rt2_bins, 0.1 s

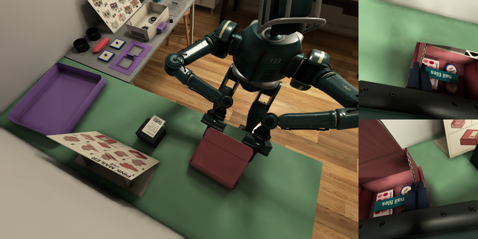R 535 -53 902, 87 -3 -50, -5 -100 -4, 2. L 535 155 917, 72 2 -70, 4 -100 1, 2. Base. Camera 849 40 1720, -38 -28 -88, -53 85 -4

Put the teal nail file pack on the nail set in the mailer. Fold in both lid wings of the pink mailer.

0 128 127 126 125 124 133 255 128 129 126 131 123 123 214 128 128 128
